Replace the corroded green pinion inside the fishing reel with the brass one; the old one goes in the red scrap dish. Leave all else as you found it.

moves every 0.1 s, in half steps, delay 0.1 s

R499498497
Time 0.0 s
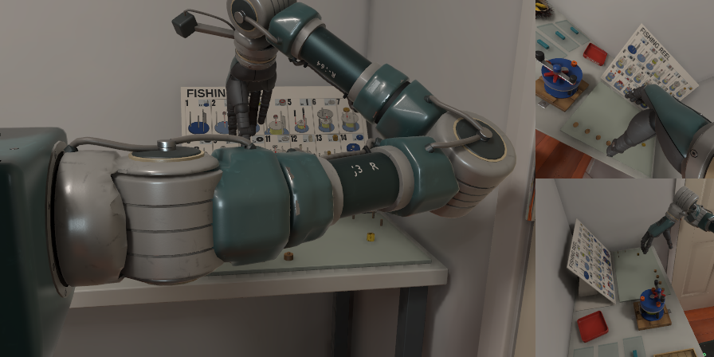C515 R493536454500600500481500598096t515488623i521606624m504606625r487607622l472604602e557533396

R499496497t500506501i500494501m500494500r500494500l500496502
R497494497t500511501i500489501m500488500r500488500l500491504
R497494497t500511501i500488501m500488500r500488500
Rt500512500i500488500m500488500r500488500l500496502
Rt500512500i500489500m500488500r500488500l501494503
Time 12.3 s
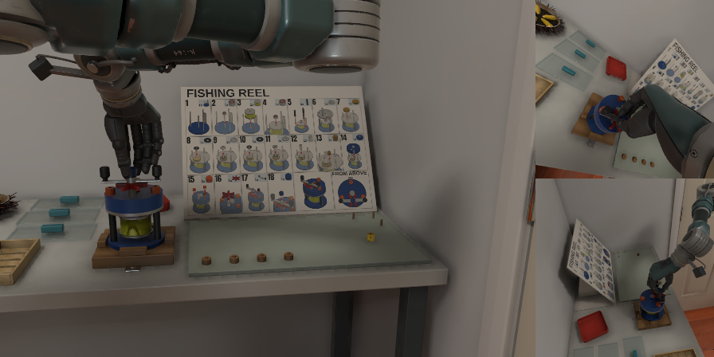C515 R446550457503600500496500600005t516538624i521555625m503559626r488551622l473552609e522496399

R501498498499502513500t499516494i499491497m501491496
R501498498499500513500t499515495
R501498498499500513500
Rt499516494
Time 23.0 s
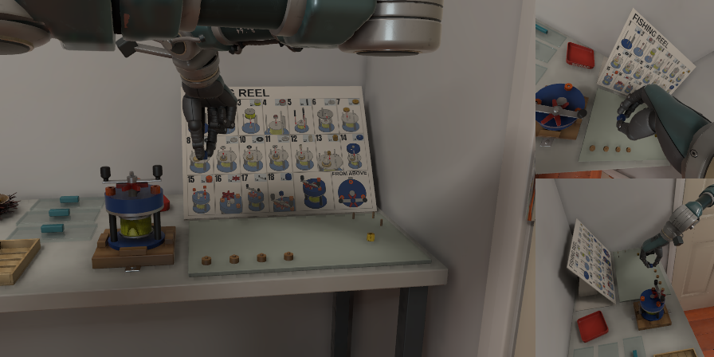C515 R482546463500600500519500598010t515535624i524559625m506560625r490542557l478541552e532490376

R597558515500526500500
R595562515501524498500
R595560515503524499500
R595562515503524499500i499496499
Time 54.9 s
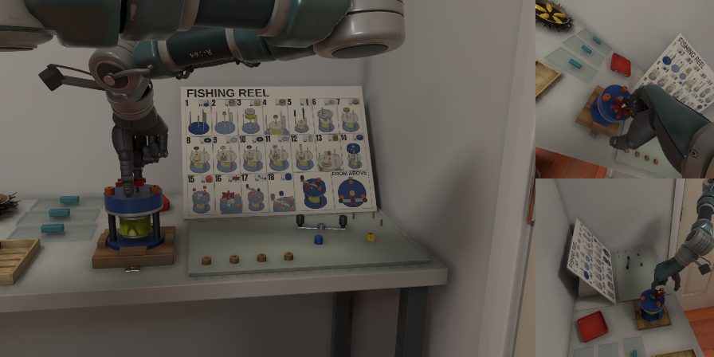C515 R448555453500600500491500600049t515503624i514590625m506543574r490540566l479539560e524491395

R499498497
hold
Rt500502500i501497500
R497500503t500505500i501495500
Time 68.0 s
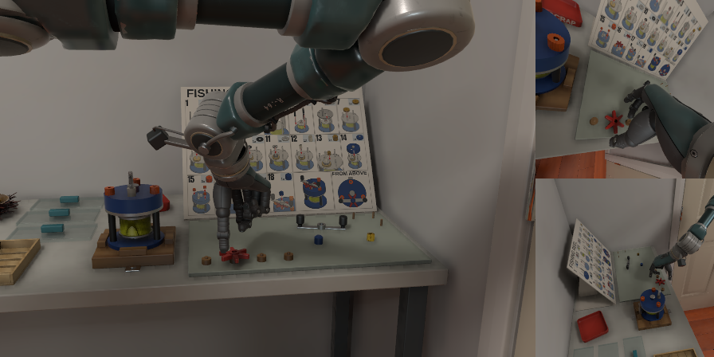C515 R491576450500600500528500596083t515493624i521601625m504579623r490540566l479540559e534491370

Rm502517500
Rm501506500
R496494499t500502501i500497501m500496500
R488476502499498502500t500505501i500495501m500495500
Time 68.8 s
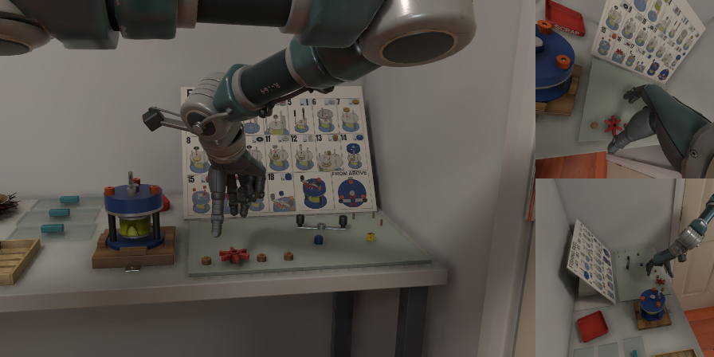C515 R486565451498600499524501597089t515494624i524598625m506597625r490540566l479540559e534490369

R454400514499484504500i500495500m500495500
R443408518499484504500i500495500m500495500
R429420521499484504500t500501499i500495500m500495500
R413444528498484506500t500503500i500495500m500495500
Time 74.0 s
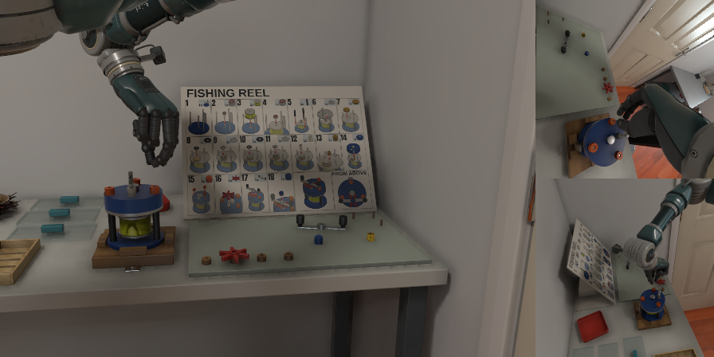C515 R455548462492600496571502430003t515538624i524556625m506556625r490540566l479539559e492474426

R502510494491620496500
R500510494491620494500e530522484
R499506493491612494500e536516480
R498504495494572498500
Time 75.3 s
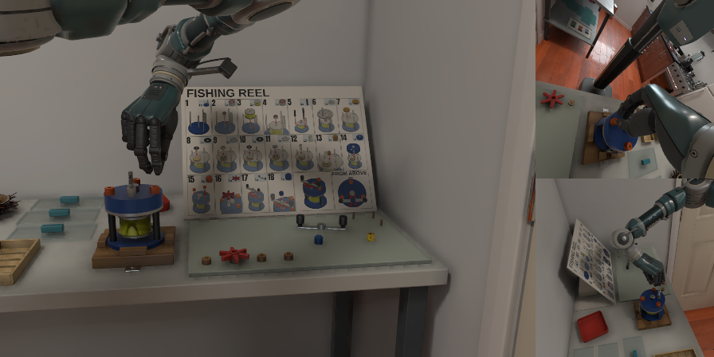C515 R456551462492600496473494404003t515538624i524556625m506556625r490540566l479539559e499480422

R495506496493592495500
R500510494491620494500
R498508495491622494500e576504429
R496508494491622496500e575500420
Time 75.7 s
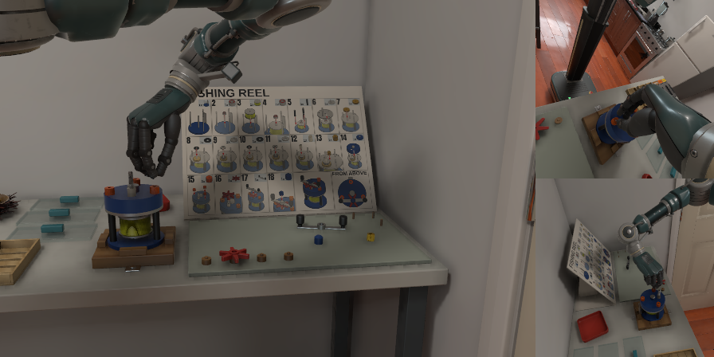C515 R456552462493600496417492446003t515538624i524556625m506556625r490540566l479539559e512481411

R493508495491620496500e566498421
R495508496493616497500e562500417
R497506497493610495500e550498425
R497502497496578499500
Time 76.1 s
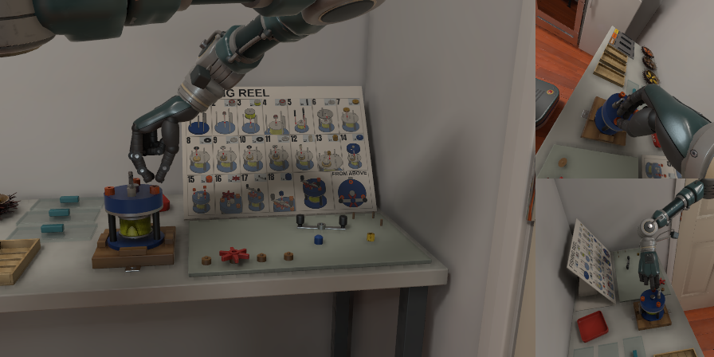C515 R456554461493600495403494523003t515538624i524556625m506556625r490540566l479539559e523481396

R494500498500536500500
hold
R496500499500500500500
hold
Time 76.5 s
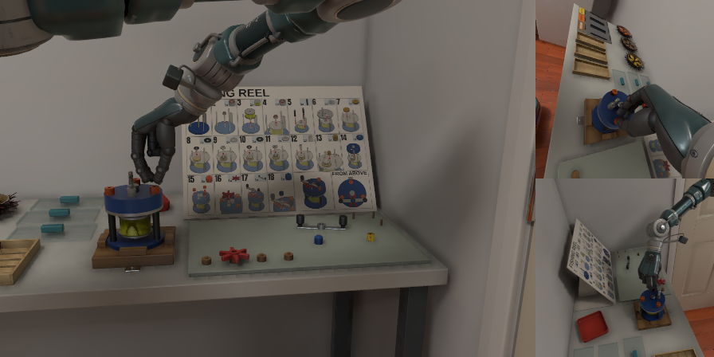C515 R455555462492600496408494538003t515538624i524556625m506556625r490540566l479539559e525480393

Ri499501500m499500500
Ri497501500m498500500
Rm498500500
hold
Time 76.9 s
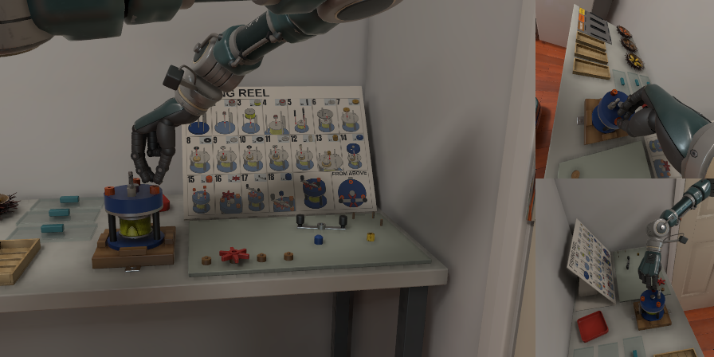C515 R455554461492600496408494538003t515538624i521556625m505556625r490540566l479539559e525480393

hold
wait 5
R499512497
R501524498500498500500e497514507
R501522498502480501500e495520513
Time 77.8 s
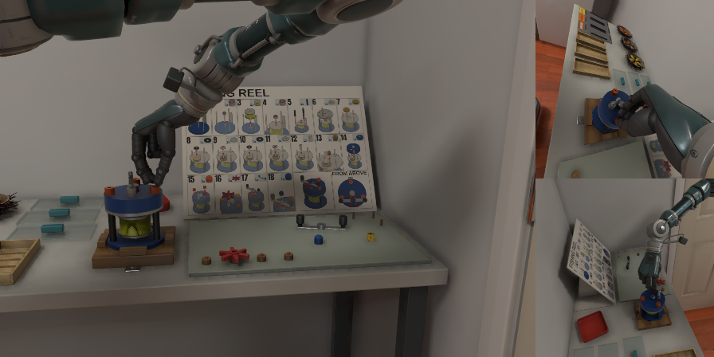C515 R455556461491600496408494538003t515538625i521556625m504555624r490540566l479539559e525481394

R501514498504456501500e484520530
R503514499506420502500m499502503e468516552
R503514499507392503500t499500500m499503504e449512574
R503512499509376504500t498499500m499504504
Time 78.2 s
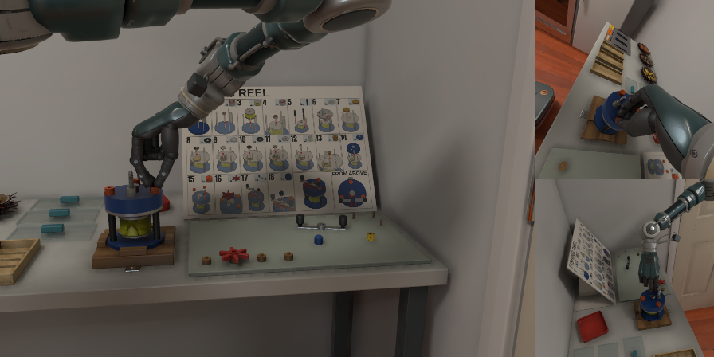C515 R455556462491600497401491489001t516539624i521556625m504553624r490540566l479539559e519484403

R501512498509372504500t497498500m499507505
R501512498509372504500t496497501m500511506
R501510498507372503500
R501510496507374503500t499500500m500508503e419494562
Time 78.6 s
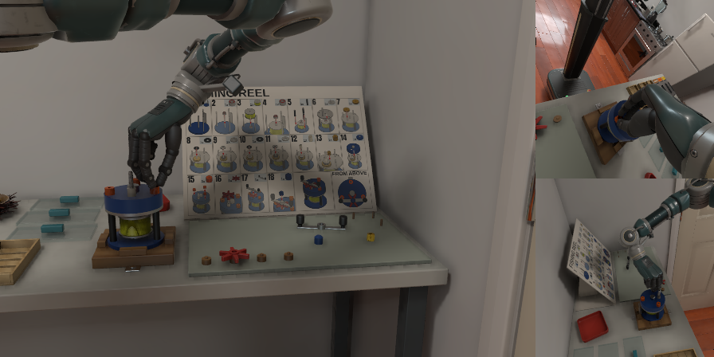C515 R456557462491600497446492416003t513536625i521557625m504552624r490540566l479539559e504485419

R500510496507374503500t500502500m500511504e427482548
R501508496510372502500i501501501m500516505e440480536
R501508496510372502500t501502499m499518505e455484525
R501508498509372504500t502503498i502502502m498518506e471480514
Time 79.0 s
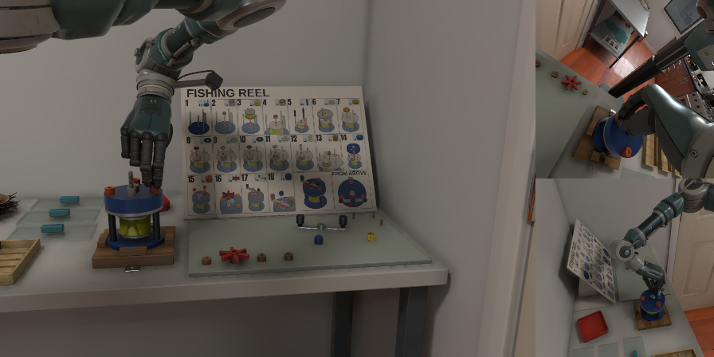C515 R455557462491600496530499405003t513538625i521556625m504557624r490540566l479539559e492480426

R501508496509374504500t501501499i501504502m498515506e488476504
R501508496509374504500t500499500i501504501m498510505e501478496
R501508496509374504500i499502500m499506505e518484488
R501508496509372504500i498499499m500503504e535490477
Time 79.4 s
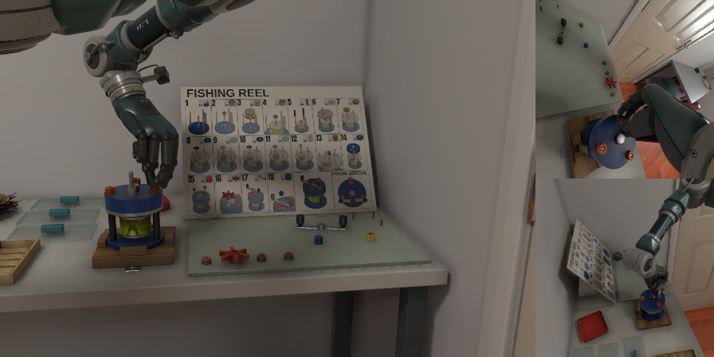C515 R455556462491600496588506452004t514539624i522559627m503556624r490540566l479539559e491476426

R501506498511372504500i499498499m501503504e550488466
R498506499511374504500i500498499m501506505
R494506498510374506500m501510506e580512442
R494506498509372506500t500500501m500515507
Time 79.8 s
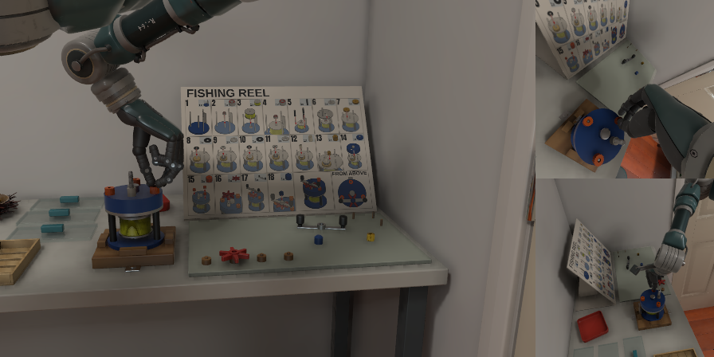C515 R456556462492600496588510547001t514538624i521557626m505551624r490540566l479539559e505474417

R493508495510372506500m499519507e596542411
R493508495510372506500m498520507e592546401
R496508494510376506500m497520507e582536397
R500510496510390506500m496520507
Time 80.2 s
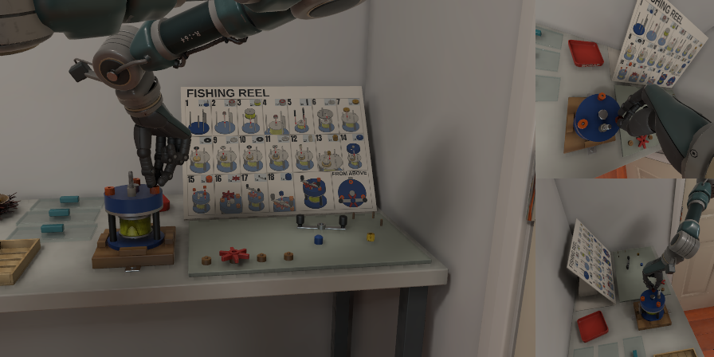C515 R455556462492600495520507598003t514538625i521557625m504554624r490540566l479539559e522481399

R500510496509406506500t500500499m496520506
R501510498507420505500m498520506
R502510501505444504500m500519506
R501508503503472503500m502516506
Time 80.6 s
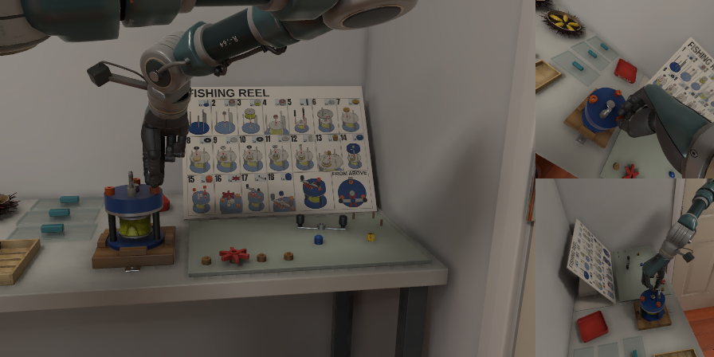C515 R455556461492600495465501593004t514538624i521557625m504557625r490540566l479539559e527483389

R499500502500502500500m502513505
R497490501498526499500m501510505e500508500
R496488500494556498500m500498500e494514515
R497490497493580495500m499490497e485512533
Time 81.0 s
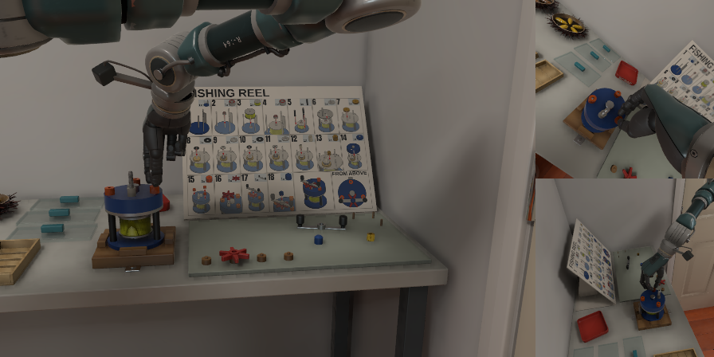C515 R455555462492600495473502596009t514538624i521557625m505568630r490540566l479539559e527484389

R497496497493598495500m499490496e465502559
R497498501492614493500
R499498504490624492500m500497499
R499498502490628492500e417490598
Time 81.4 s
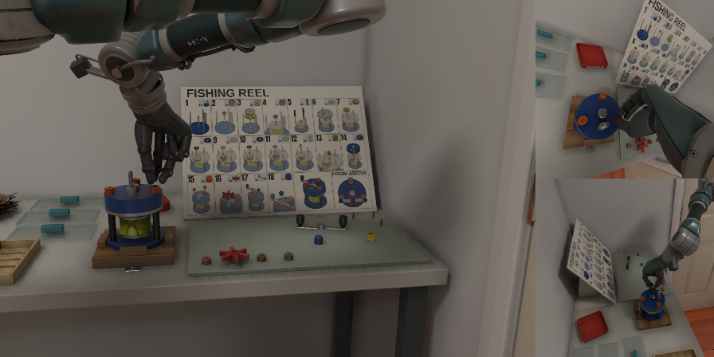C515 R455554462491599495553509585004t514538624i521557625m504557625r490540566l479539559e517484405

R500498500490628492500
R501496498490628492500
R500498496488628493500e421488563
R500498496488628493500e425468552
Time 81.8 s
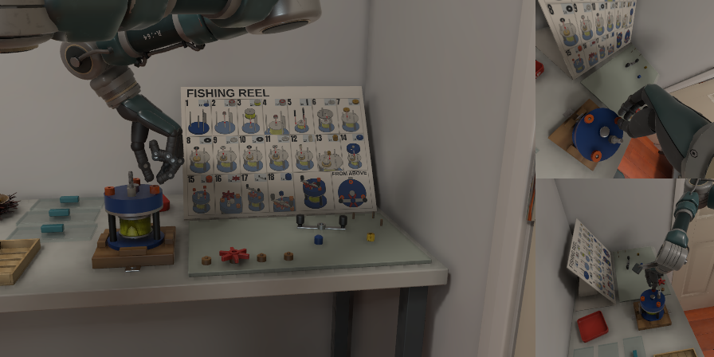C515 R455555462491600496599509512004t514538624i521557625m504556626r490540566l479539559e502483420

R501496498490630494500e434464540
R501496496490630494500
R501496496490628494500
R501498496490626494500e497524503
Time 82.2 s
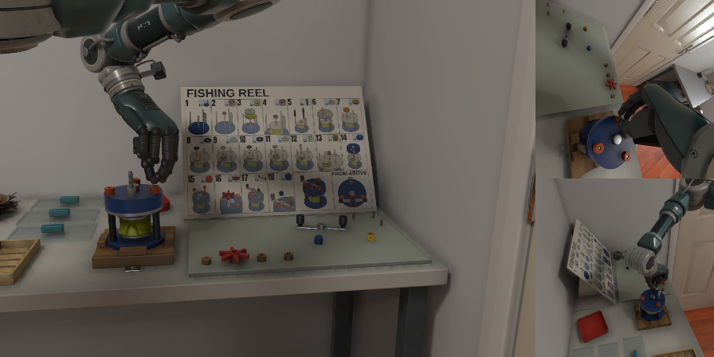C515 R456554462492600496570503429004t514538624i521557625m504556626r490540566l479539559e493481426

R500500496491626494500
R498500495491628494500
R498500495491628494500
R498498495491626496500e556514462
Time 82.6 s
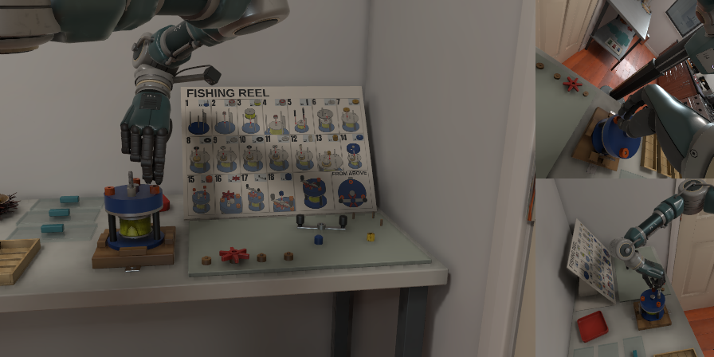C515 R456554462492600496489495401004t514538624i521557625m504556626r490540566l479539559e498485423

R499500493491626496500
R496498494491628496500
R496500494491628494500
R497498497491628494500
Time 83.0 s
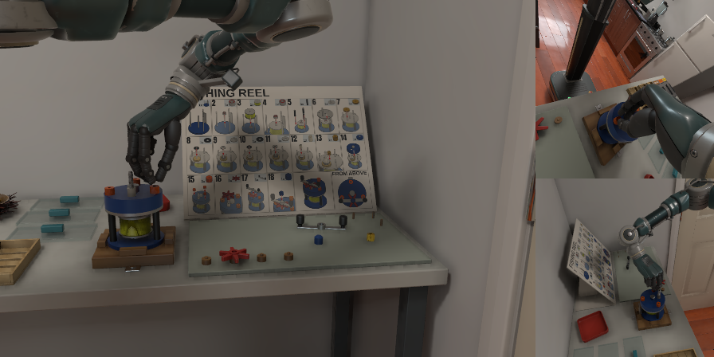C515 R456554462493600495416491447004t514538624i521557625m504556626r490540566l479539559e513486411

R495500496491624494500
R495502496493614497500
R495502496494604498500
R495500496498570499500
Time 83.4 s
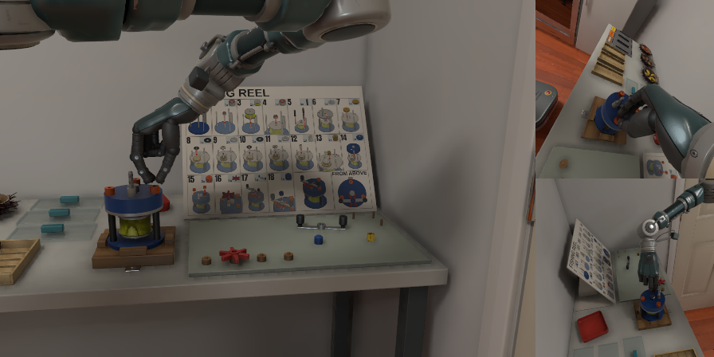C515 R456555462492600495403494525004t514538624i521557625m504556626r490540566l479539559e524486395

R495498496500532500500
hold
R496500499
hold
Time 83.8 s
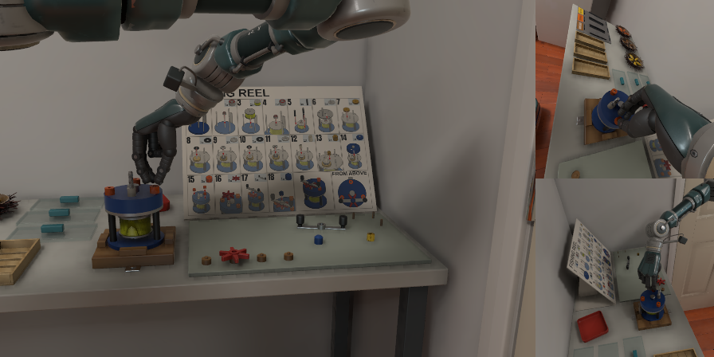C515 R455555462491600495408494539004t514538624i521557625m504556626r490540566l479539559e526486392

hold
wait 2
R499508497
R499516497501496498500
R500514496502478501500
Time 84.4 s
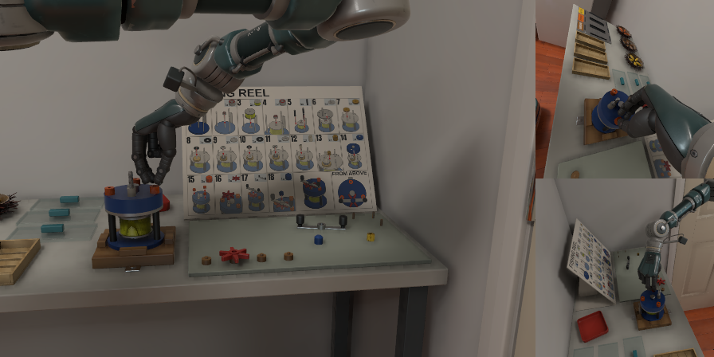C515 R455556462491600496408494538004t514538624i521557625m504556626r490540566l479539559e526486392

R499506497504454501500t500500501
R499506497506420502500t499499501m499499499e465506555
R499506497507392503500t499498502
R499504497509376506500t498497502m499498499
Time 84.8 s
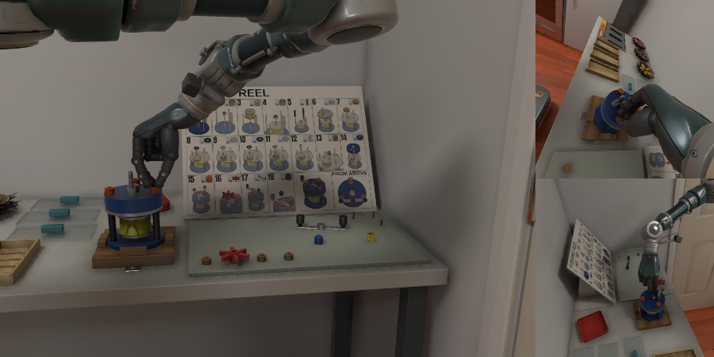C515 R456557461492600496400492500003t515539624i521557626m504556625r490540566l479539559e520487402

R499504497509374506500t498496501i500499500m500498499
R499504497509372506500m501499500e417504583
R499502497509372504500t498502498m502499501
R500502496509372504500t500505497i499497499m503502502
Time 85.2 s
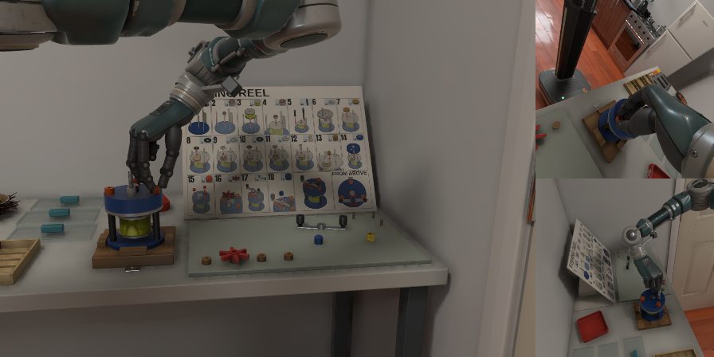C515 R456557462491600496437491423006t513535626i521559626m504553624r490540566l479539559e505487418

R501502496509372504500i499495498m503506503
R503502499509372504500t501506498i499493498m502509504e442484537
R503504499509374504500t502506498i499493497m499512503
R502504501509374504500t502505500i499493498m496512503
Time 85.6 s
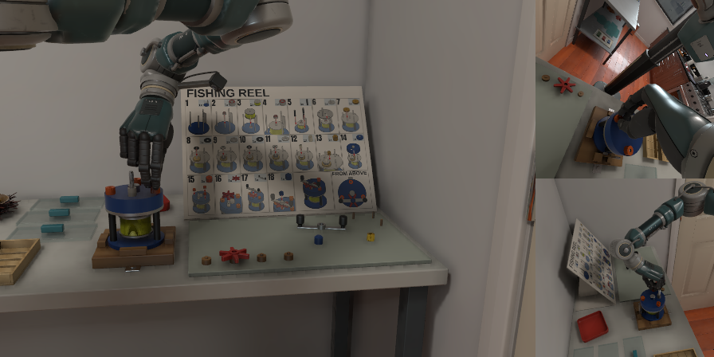C515 R455557462491600496519498402002t513540623i521556625m506556626r490540566l479539559e494485426

R502504501509372504500t502502501i500496499m496504500
R499504502509372504500t502499502i501499500m498495498
R498504499511374504500t502496503i502503501m501492498e515474489
R497504497511374504500t502495501i501505501m502493498
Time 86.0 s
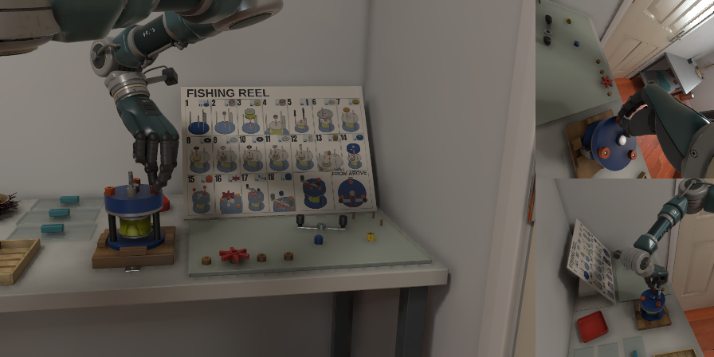C515 R456557462491600496588506452001t514542624i521554624m502561627r490540566l479539559e495480425

R497504497509372504500t502492500i500505501
R497506497509372504500t501490499i499501501
R497504497509374504500t500490499i500499500
R496502494510374506500t499491500e581498427
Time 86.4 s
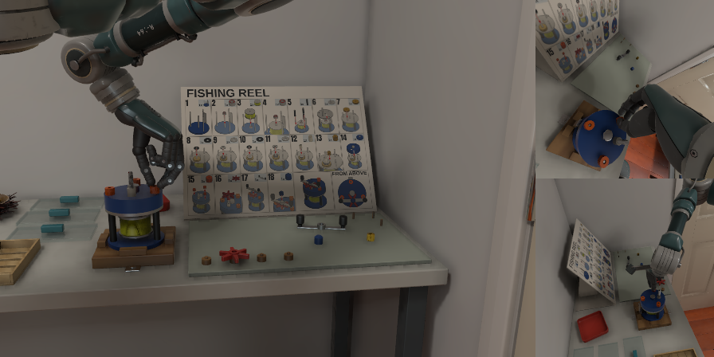C515 R456557463491600496592510537006t516536623i521558626m504556625r490540566l479539559e506477417

R494500493510372506500t499496502
R495498491510372506500t499503502e593532397
R496498494510376506500t500507501e580538398
R498498495510390506500t500507500i499499500m499499500
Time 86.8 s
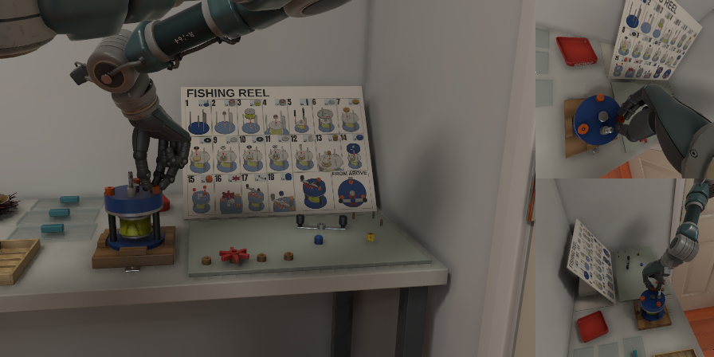C515 R455557462492600494530508595011t515532625i522558626m504556625r490540566l479539559e522482399

R497498497510406506500t500507499i498497499m499498500
R499498497509418506500t500510497i498496498
R498498499507444505500t500512497i499494498m500497500
R498496499506472502500t500514495i500493497m501498499
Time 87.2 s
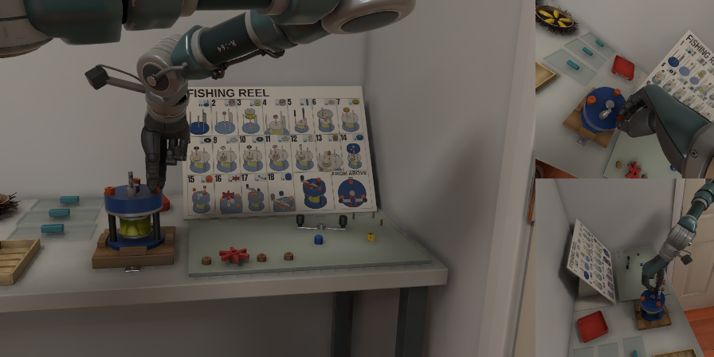C515 R455557462492600495467502594007t516535625i520559626m503556626r490540566l479539559e527484389

R498488499502502501500t500516495i501492498m502498499
R498480499498526499500t500516494i502492498m502498498
R496484499495556496500t499509496i502497499m502498497e494504515
R497490497493578495500t499500499i501500500
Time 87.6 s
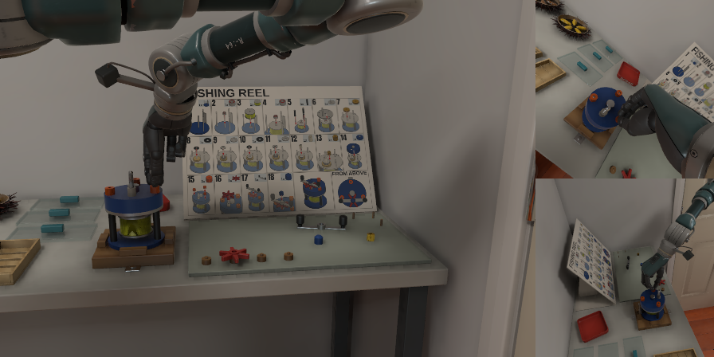C515 R456555462491600495473502596000t515545622i522554625m505555625r490540566l479539559e527484390

R497498497493596495500t500495501i499501500m499500500
R497498501491610494500t500494502i499502500m498501501
R499498502490622492500t501495502e431482597
R499498502490628492500i499501501m499501501
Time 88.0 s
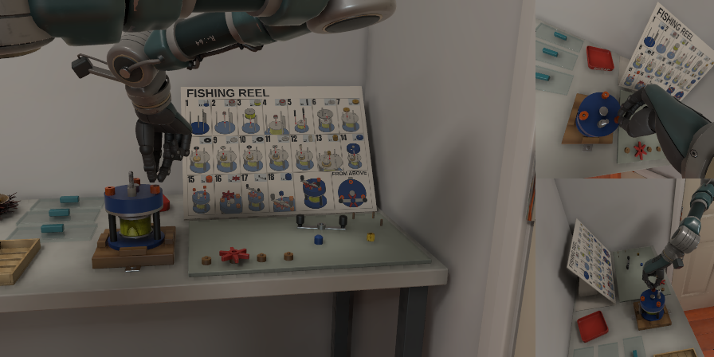C515 R455554462491599495540508591000t515540623i522556625m504555624r490540566l479539559e518482404

R500498500490630492500t500498501
R499500497490630492500e417502577
R500498496489628491500e423498564
R500498496488628493500e428480551
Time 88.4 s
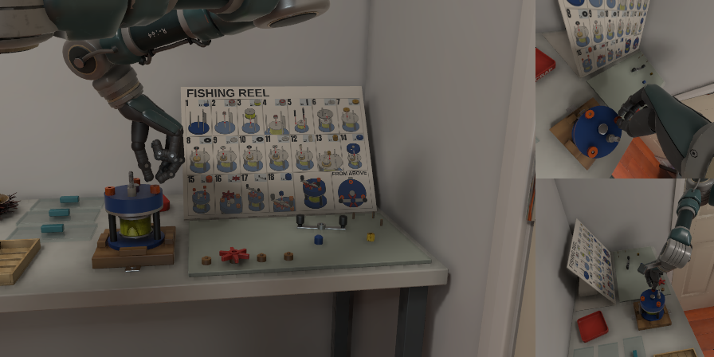C515 R455554463491600496596509524004t515538624i521557626m504556625r490540566l479539559e502482420

R501498496490628494500e442484537
R501496498490628494500
R499498497490628494500
R500500496490628494500
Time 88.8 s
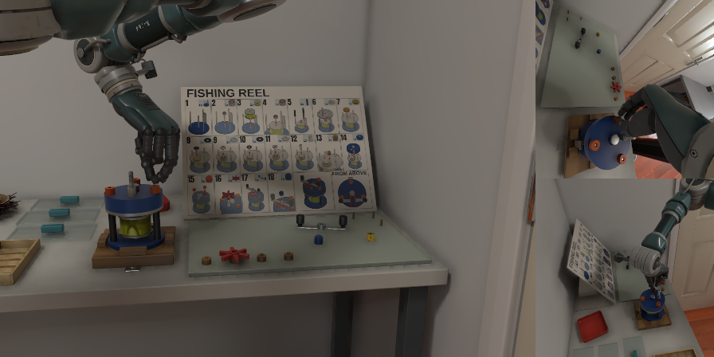C515 R456554462491600496579504439004t515538625i521557626m504556625r490540566l479539559e493482426

R500500496490628494500
R500498494491626494500
R499498493491626494500
R498498495491626496500
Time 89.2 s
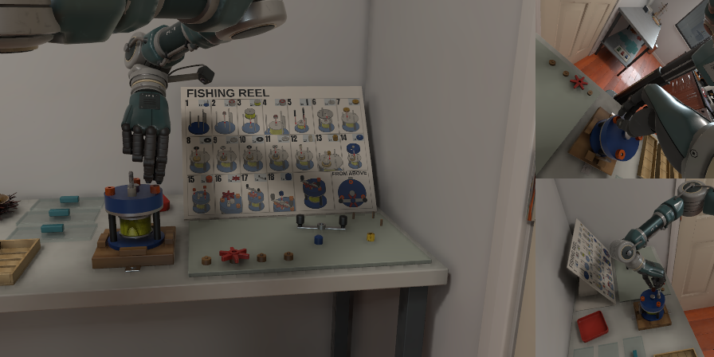C515 R456554462492600496503496400004t515538625i521557626m504556625r490540566l479539559e498487423

R498500495491628496500e567508452
R498500495491628494500
R496500494491628494500
R496500494491628494500
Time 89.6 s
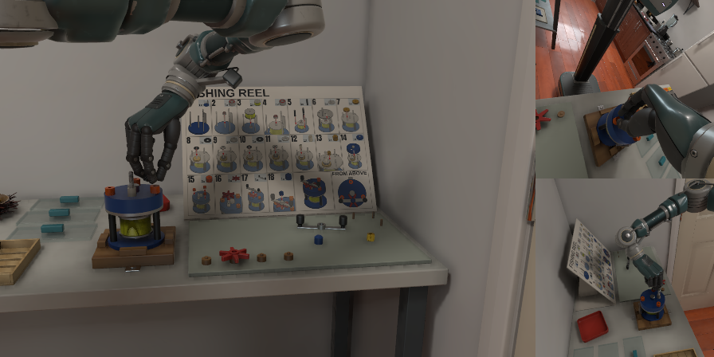C515 R456554462493600495424491436004t515538625i521557626m504556625r490540566l479539559e513488411

R495498496491624496500
R495502496493616497500
R495504496493606495500
R495502496497574497500
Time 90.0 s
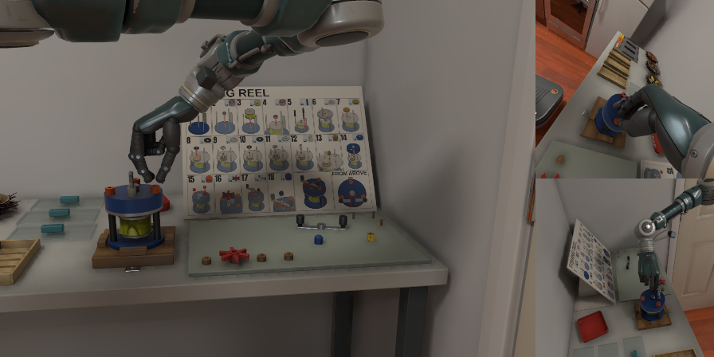C515 R456555462492600495401493516004t515538625i521557626m504556625r490540566l479539559e525487395

R495498496500534500500
hold
hold
R497500497
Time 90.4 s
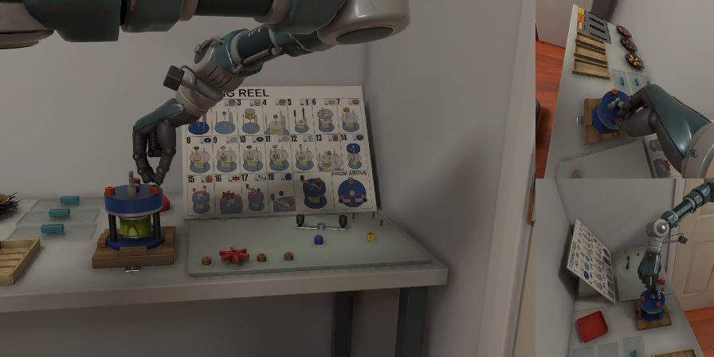C515 R456555462491600496408494539004t515538625i521557626m504556625r490540566l479539559e526487392

hold
hold
hold
R499508497
R499516497500496500500
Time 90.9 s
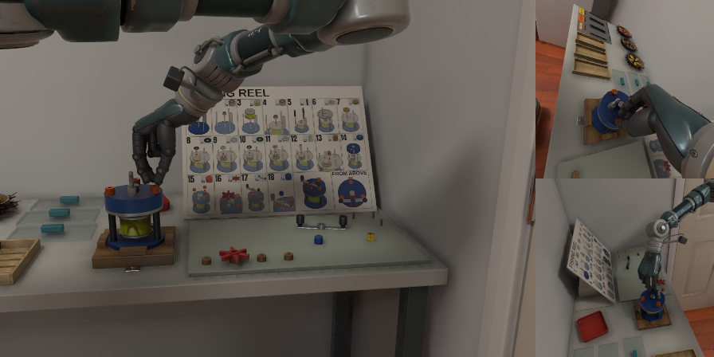C515 R455555462491600496408494538004t515538625i521557626m504556625r490540566l479539559e526487392

R499514497502480501500
R499506497504456500500m501500500
R499506497506420500500
R501506498507390503500m501499501e449504579
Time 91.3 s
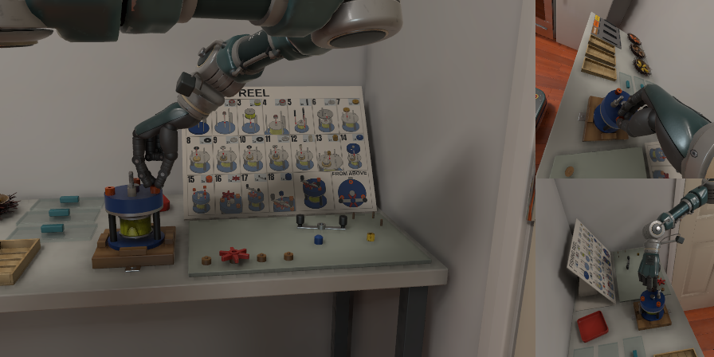C515 R456556462493600496401493510004t516538624i521557626m504556625r490540566l479539559e523488397

R501506498509376506500
R499504497509372506500t498500500i501501499
R499504497509372506500m500498500
R501504498509372504500e418500575
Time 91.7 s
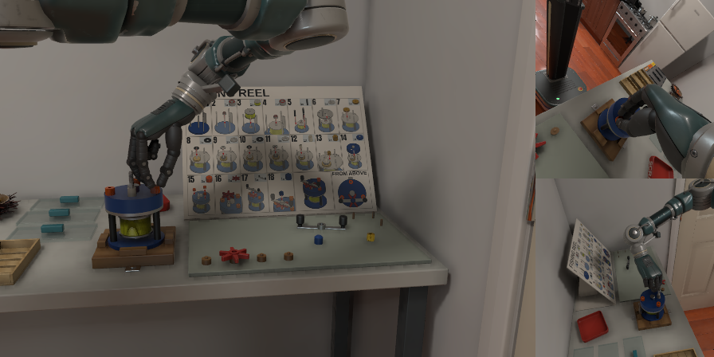C515 R456556462491600496429491430003t517538625i521557625m504555626r490540566l479539559e509489414

R500506496509372504500i500500501m499501499
R501504498509374504500t497500500m499501498
R501504498509374504500m499502498
R498502499509372504500t497502499i499499499e452468528
